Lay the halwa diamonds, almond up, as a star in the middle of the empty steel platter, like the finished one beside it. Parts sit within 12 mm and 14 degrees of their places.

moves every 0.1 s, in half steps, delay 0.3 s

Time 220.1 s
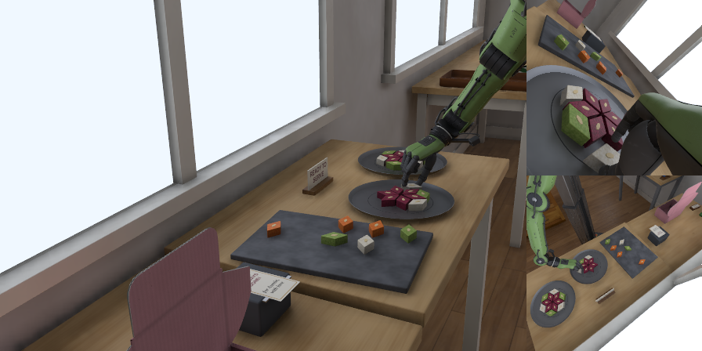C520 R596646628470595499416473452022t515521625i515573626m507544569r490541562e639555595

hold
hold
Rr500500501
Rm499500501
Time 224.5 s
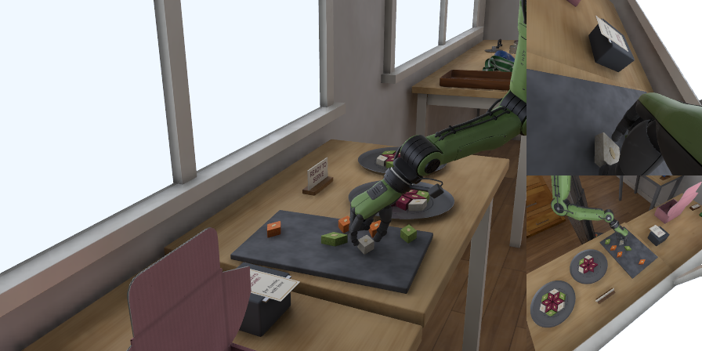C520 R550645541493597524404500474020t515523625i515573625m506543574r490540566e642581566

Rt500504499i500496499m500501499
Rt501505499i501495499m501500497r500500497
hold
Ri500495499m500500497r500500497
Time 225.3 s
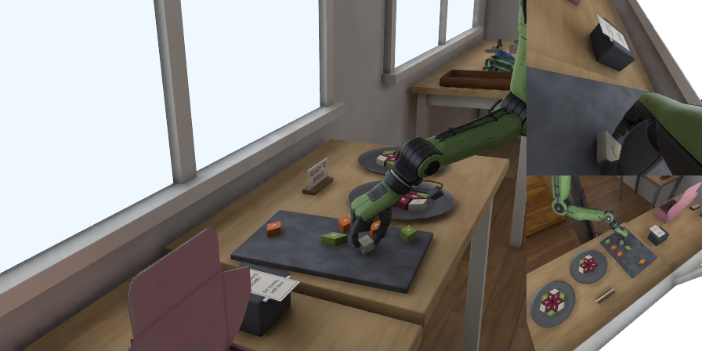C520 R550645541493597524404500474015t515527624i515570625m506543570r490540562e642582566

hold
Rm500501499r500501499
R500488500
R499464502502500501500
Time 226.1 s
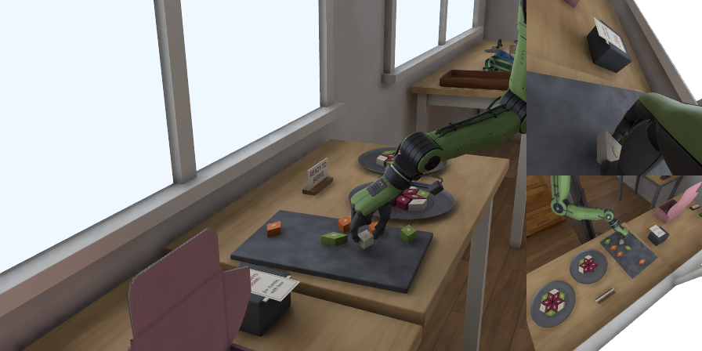C520 R550639542492596525404499474015t515527624i515570625m506544566r490542559e642579570

R509492594501490503500
R507496593499488497500
R506498592498488495500
R502500595496488491500
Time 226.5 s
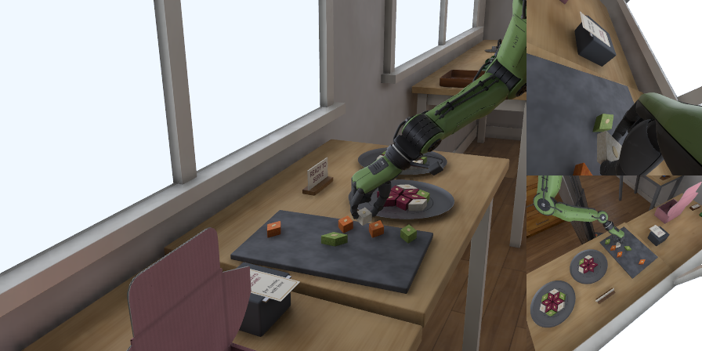C520 R552635558487595527405496470015t515527624i515570625m506544566r490542559e640565587

R497500597495486488500
R496500598491486487500
R498500597489486486500
R505500594487488489500
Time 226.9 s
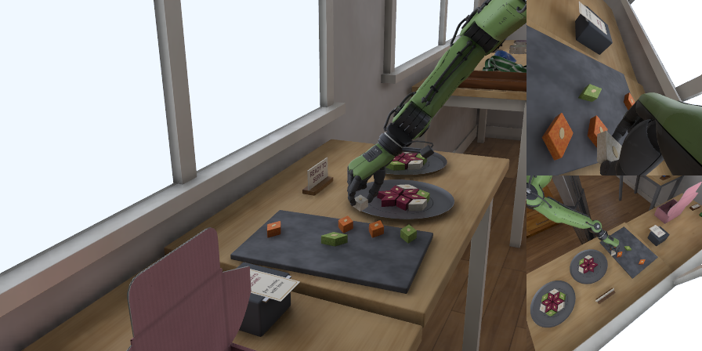C520 R553635580490597523408500460015t515527624i515570625m506544566r490542559e625536605

R520504590487490494500
R541510588488492496500
R557518573491494500500
R561524548
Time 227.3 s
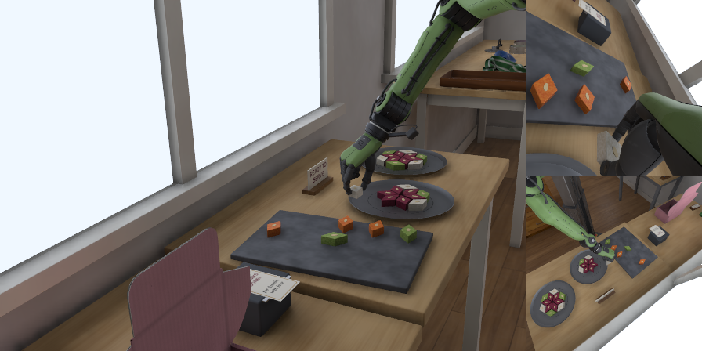C520 R553635597496599515412503453015t515527624i515570625m506544566r490542559e617527606

R548522524
R525512508
hold
hold
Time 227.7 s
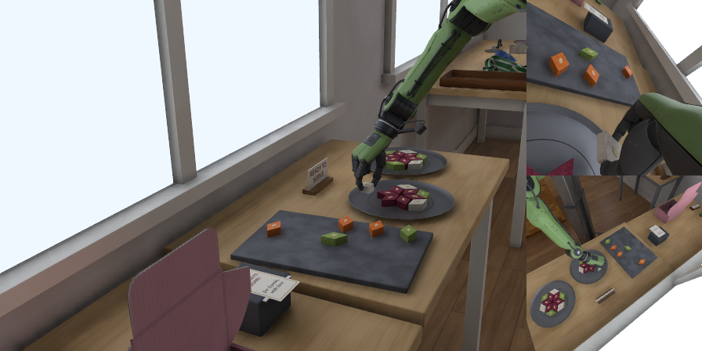C520 R564639610496599510413501450015t515527624i515570625m506544566r490542559e623530606

hold
hold
R504522497512500508500
R503544495523502516500
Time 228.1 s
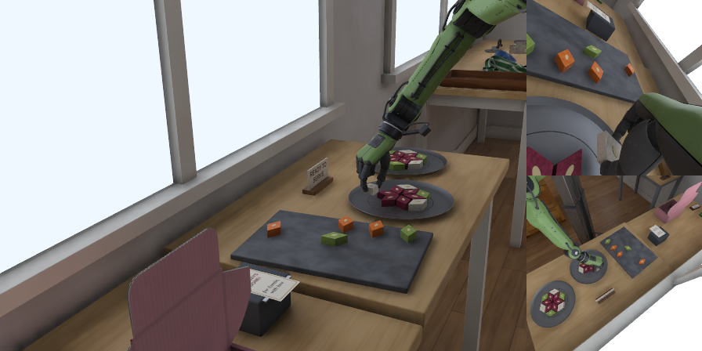C520 R565640611496599510414501450015t515527624i515570625m506544566r490542559e625532606

R504546493521502515500
R502530496515500510500t500504499i500496499
Rt500501500i500499500
R498504499504500500500t500499500i500501500
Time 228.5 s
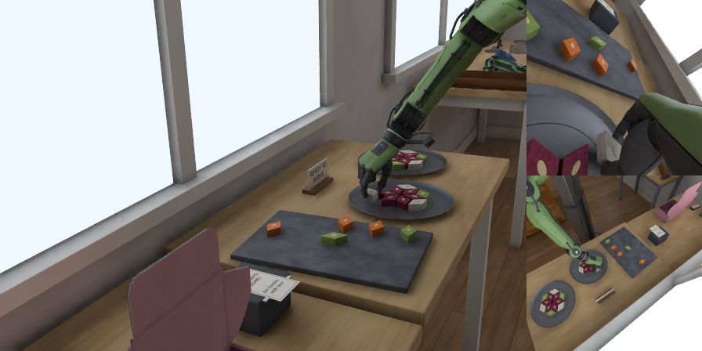C520 R566645611489597520413500451015t515527624i515570625m506544566r490542559e629537604

R497498496512500495500t500498500i500502500
R498494495523498489500
R499492493530496488500
R499492493534496490500
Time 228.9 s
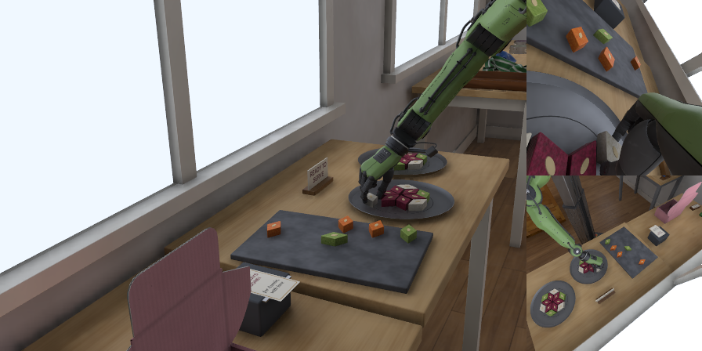C520 R566648611487596525413501451017t515526624i515571625m506544566r490542559e633542602

R499492493536496491500t500497500i500499500m500499503r500499503
R502494496533494492500m500499505r500499505
R510496503517498493500t500498500m500500506r500499505
R518498509503502495500m500500504
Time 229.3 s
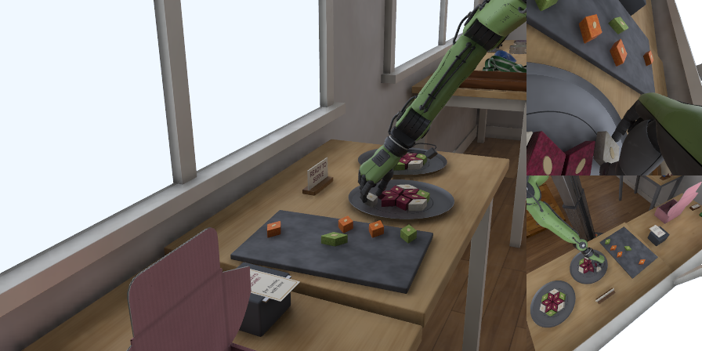C520 R565646610493589546415518451019t515524624i515572625m506544566r490542559e631539604

R519498512494502495500
R515500510493502496500
R508500506
hold
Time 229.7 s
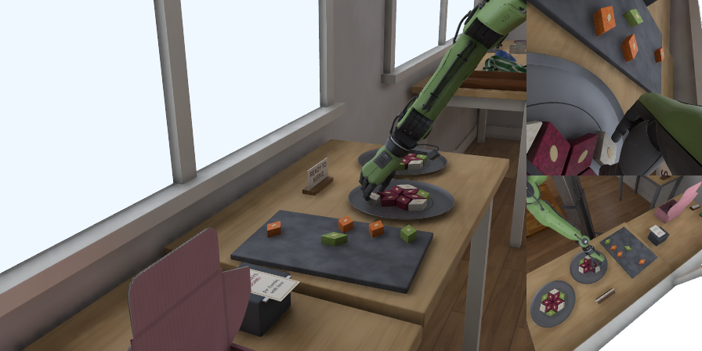C520 R568645611496584554416527452020t515522624i515572625m506543572r490541564e631538604

hold
Rm500500501r500500501
R500496500
R498486504497502496500
R496476504494504495500t500496500i500504500m500500501
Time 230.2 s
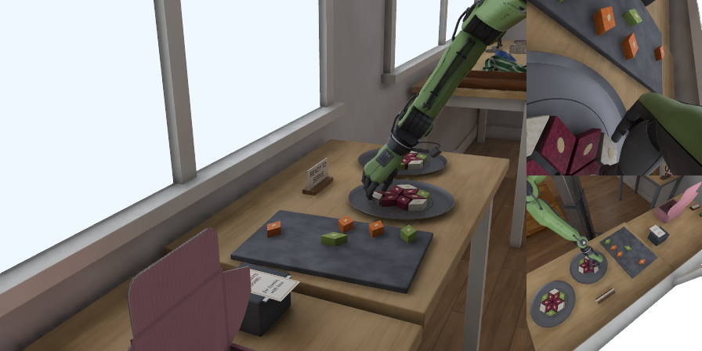C520 R569645612497585552416527452020t515522624i515572625m506543573r490541565e630536605

R493470501494506490500
R492470494499506488500
R493472492515504492500
R494472495529504496500
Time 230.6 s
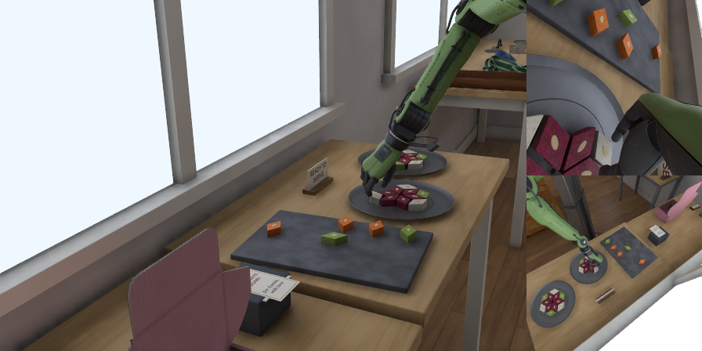C520 R569642613501587550416528453023t515521624i515573625m506543574r490541565e627532606

R497468496535502497500
R500462496537502498500
R502458492537502498500
R504456493534502499500
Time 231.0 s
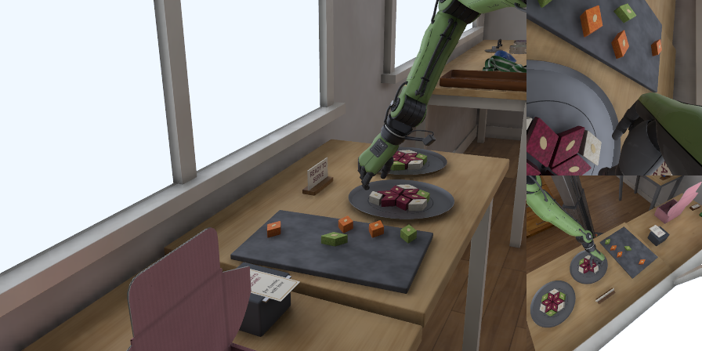C520 R568636612506580560416537460026t515518624i515575625m506543574r490541565e617523607

R504460496528502498500
R506466496522502500500
R505480498
R503492499504500500500
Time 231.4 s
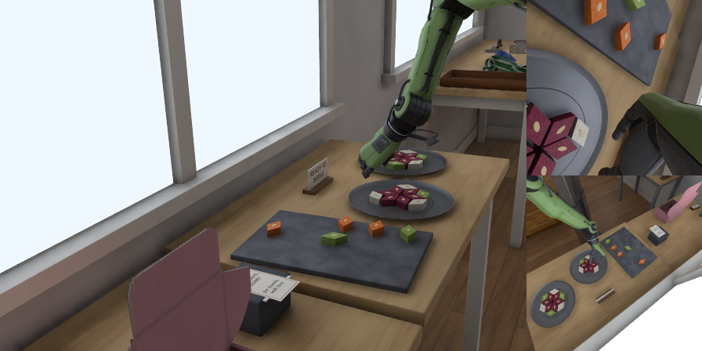C520 R568627612507563577416546471026t515518624i515575625m506543574r490541565e613521607

hold
hold
R502500501 B500500502
B500500509
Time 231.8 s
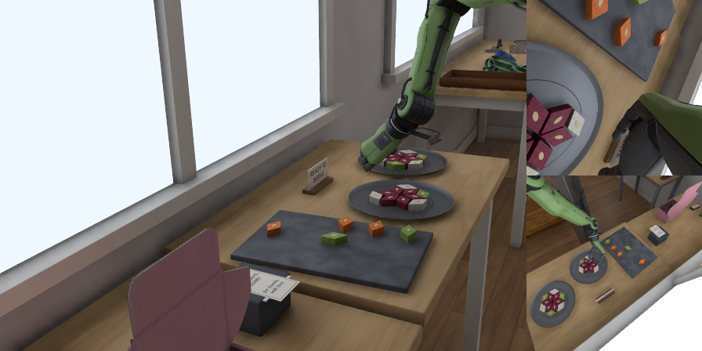C520 R569623611508557582416548475026t515518624i515575625m506543574r490541565e610519607

B500500521
R499500497 B500500533
B500500544
R499500497 B500500553
B500500562
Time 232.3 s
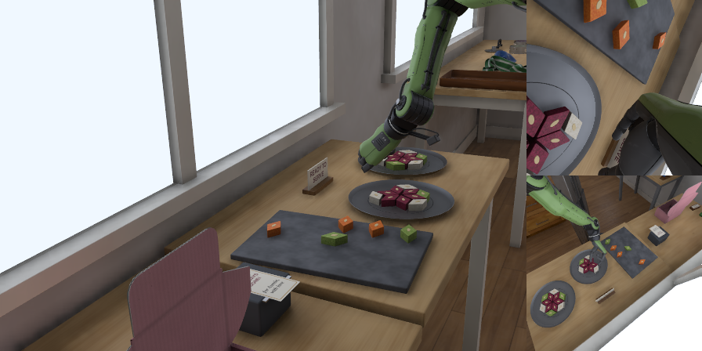C520 R566623610506557582417548473026t515518624i515575625m506543574r490541565e607519605

R498500499 B500500569
B500500575
R499498497 B500500579
B500500582
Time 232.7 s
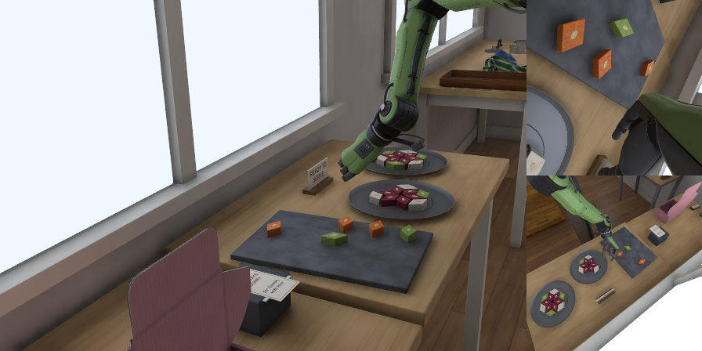C520 R549623595494557582422548461026t515518624i515575625m506543574r490541565e592520597

B500500583
B500500584
B500500583
B500500579
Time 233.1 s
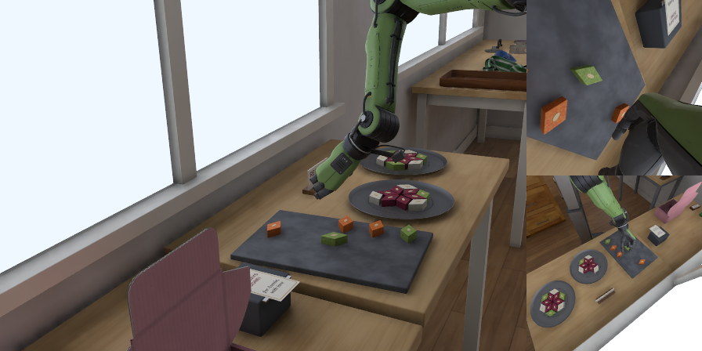C520 R528623568476557579432548444026t515518624i515575625m506543574r490541565e569520580

B500500574
B500500567
B500500559
B500500550
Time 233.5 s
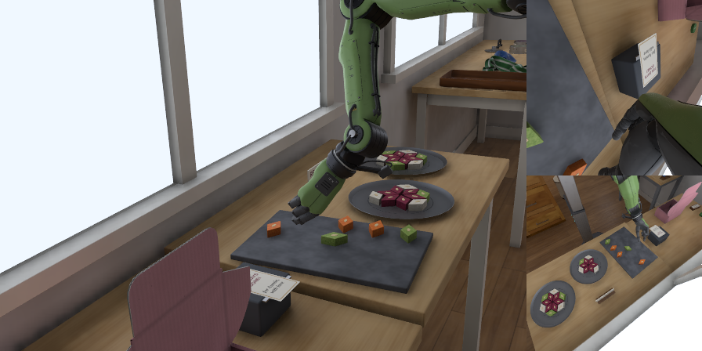C520 R513623535458557571447548430026t515518624i515575625m506543574r490541565e550520556

B500500541
R499500502 B500500531
B500500519
R501500503
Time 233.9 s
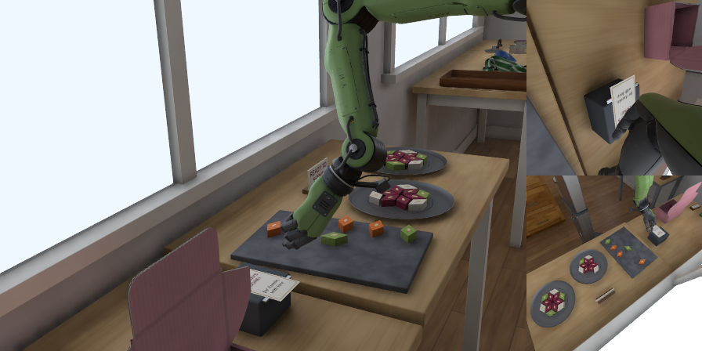C520 R507623509446557562460548422026t515518624i515575625m506543574r490541565e540520536

B495500497
B486500489
B475500481
B465501473
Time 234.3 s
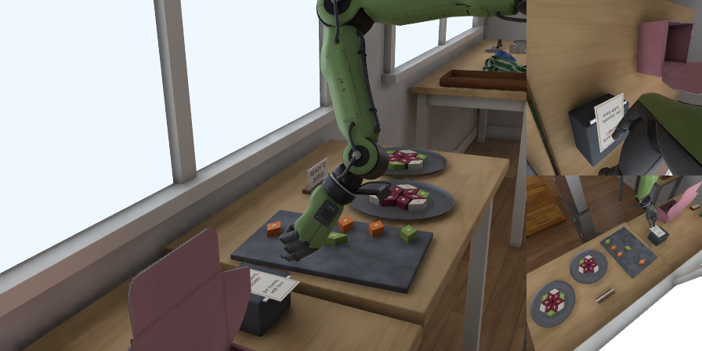C520 R506623500442557559465548420026t515518624i515575625m506543574r490541565e537520528

R503498508 B456501466
B448502461
R501498503500500500500 B442502457
B436503452
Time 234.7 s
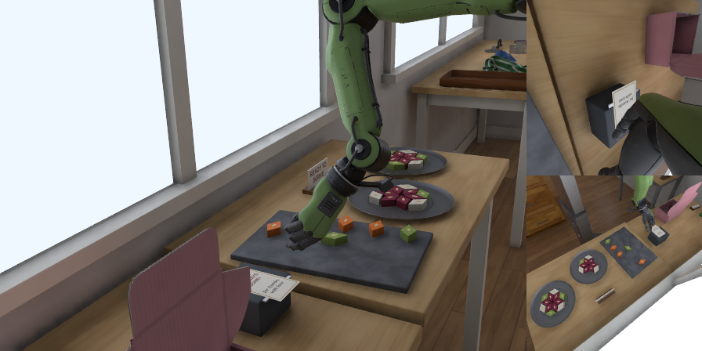C520 R511624514445557562462549421026t515518624i515575625m506543574r490541565e543520542

B432503450
B428503448
B428503448
B428504447
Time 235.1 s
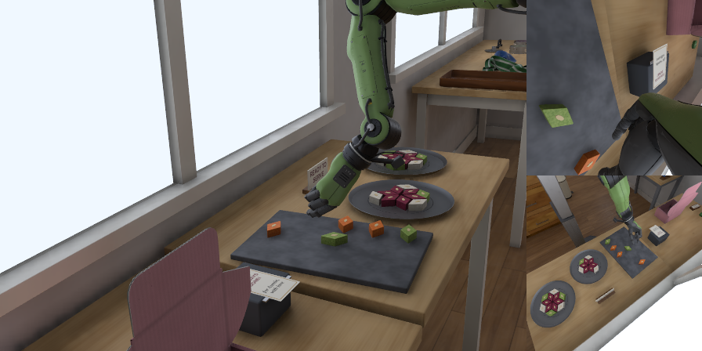C520 R525624554453557568452549427026t515518624i515575625m506543574r490541565e559519575

B431504448
B434503452
B440503457
B446502461
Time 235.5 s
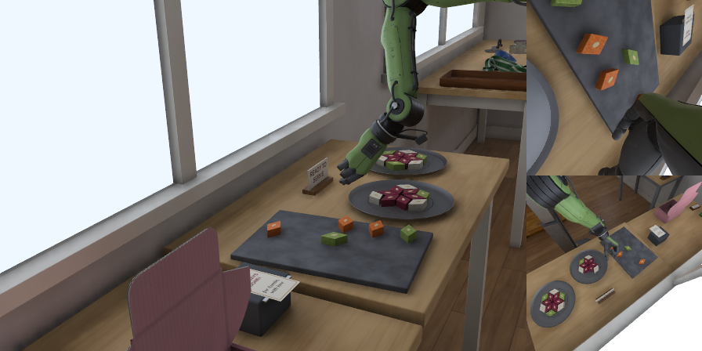C520 R551623600464557574442548435026t515518624i515575625m506543574r490541565e588519616

B454502466
B462501474
B472501480
B482501488
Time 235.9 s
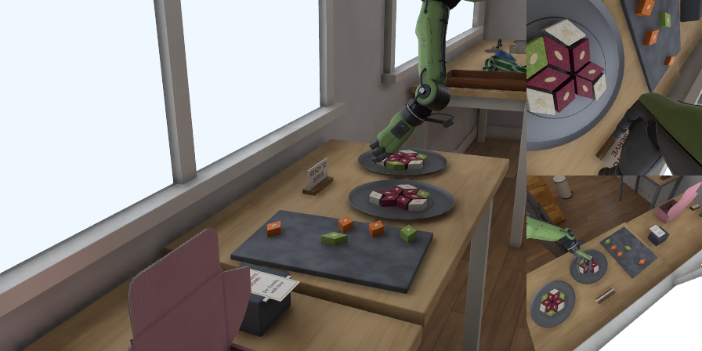C520 R578623636474557578434548443026t515518624i515575625m506543574r490541565e617519647

R496500494
hold
hold
hold
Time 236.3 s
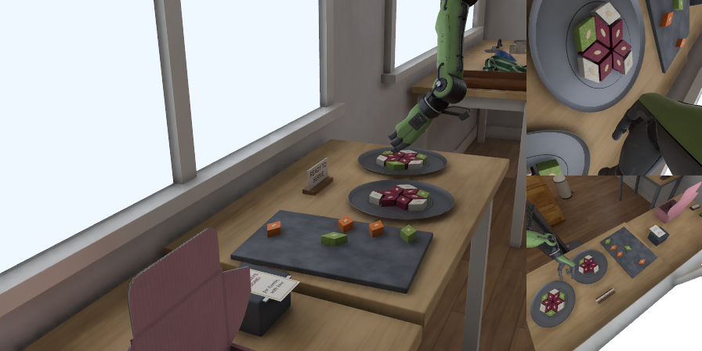C520 R594623652479557580430548447026t515518624i515575625m506543574r490541565e633519661

hold
hold
R502500501
hold
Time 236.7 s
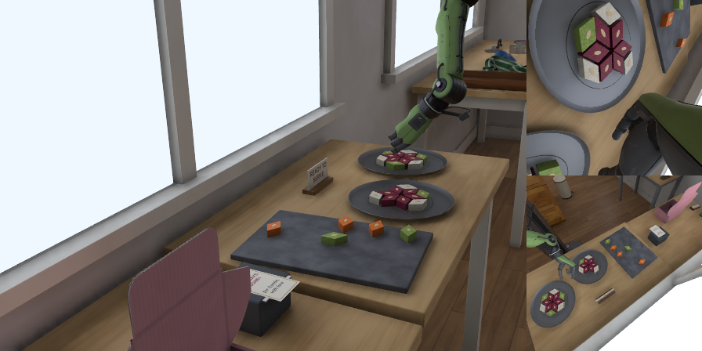C520 R593623651479557580430548447026t515518624i515575625m506543574r490541565e633519660

hold
hold
hold
R492502471490496502500 B500500500
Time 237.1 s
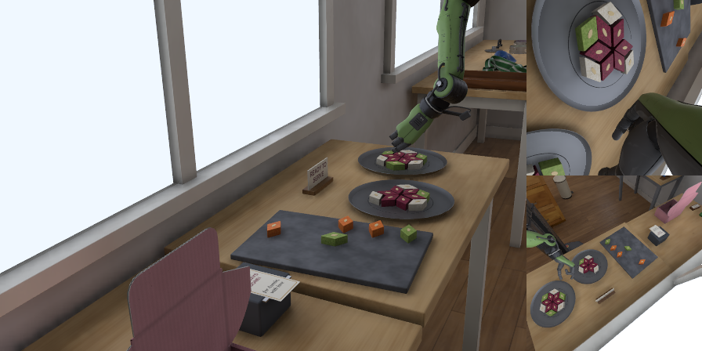C520 R593623651479557580430548447026t515518624i515575625m506543574r490541565e633519661

R479502438483494503500
R469500415477490506500
R460498404473488509500
R451496397472486511500
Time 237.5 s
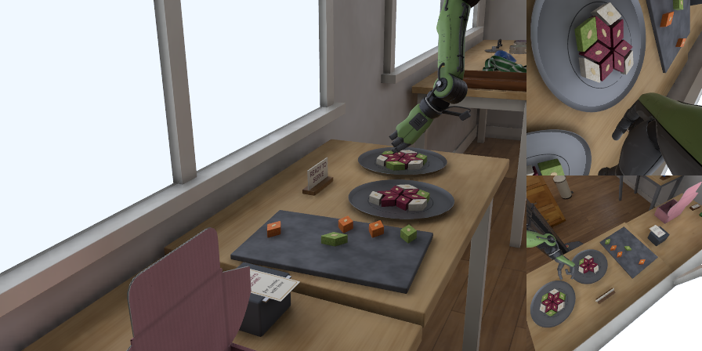C520 R592624649479558578430547446026t515518624i515575625m506543574r490541565e634520661

R443492398475484514500
R437490402477486515500
R433492406478486518500
R427494410479488519500
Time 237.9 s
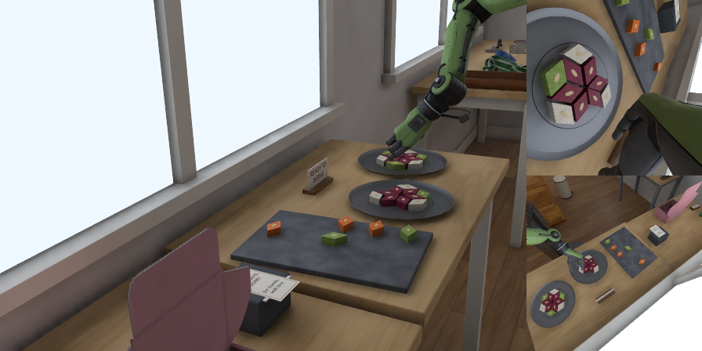C520 R585624630469570565433532433026t515518624i515575625m506543574r490541565e644533663

R422498414482490518500
R417504421487492518500
R413508423489494517500
R413512423491496513500
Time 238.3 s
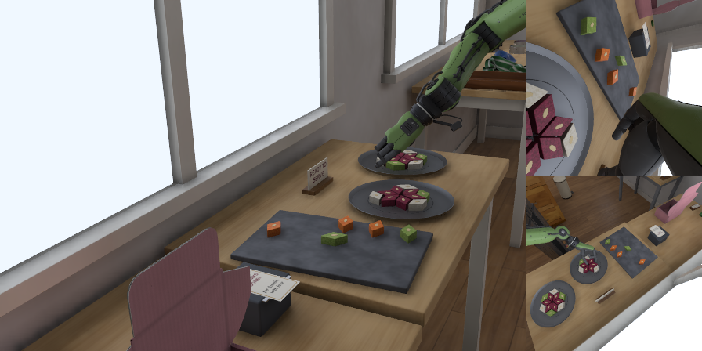C520 R571623611455574550437514424026t515518624i515575625m506543574r490541565e651553657

R416516422493498510500
R422522419496498507500
R431526414498496504500
R443530407498494499500
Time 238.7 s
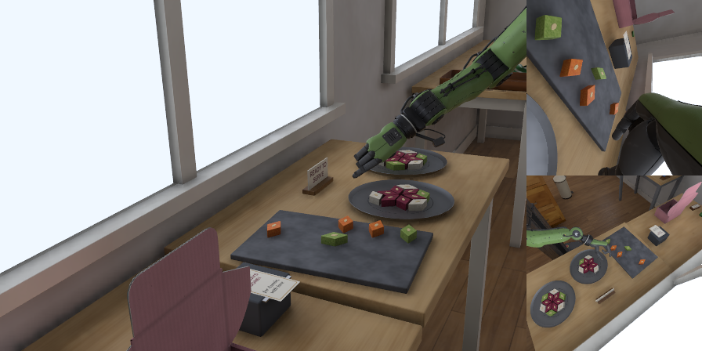C520 R554624594445572542439500420026t515518624i515575625m506543574r490541565e650572638

R456534400500492496500
R471534396501490494500
R480530396501490494500
R490524408500490496500
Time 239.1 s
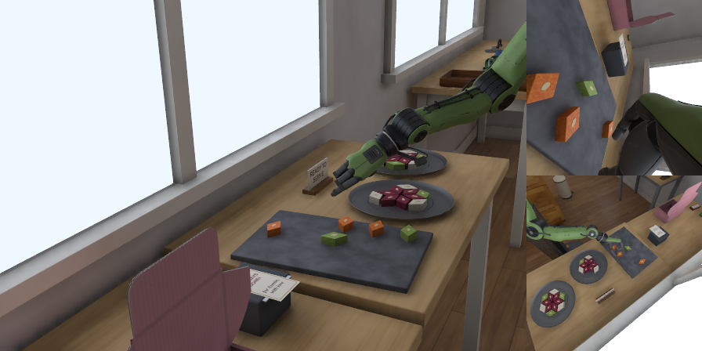C520 R539629576442572539441497419026t515518624i515575625m506543574r490541565e642582613

R495518424500490496500
R500510455
hold
hold
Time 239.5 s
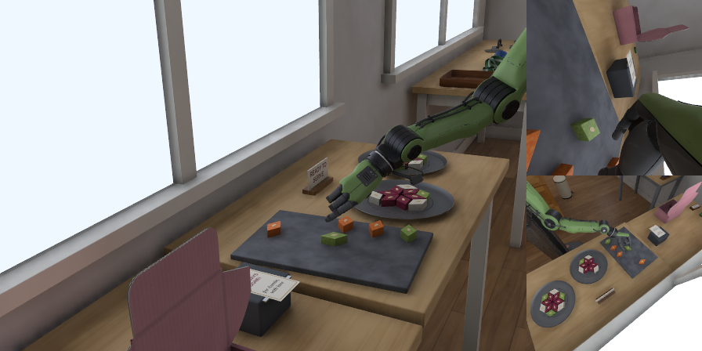C520 R534635555443574535447500415026t515518624i515575625m506543574r490541565e636582592

hold
hold
R500526500498500499500
R500548500t501505500i500497500
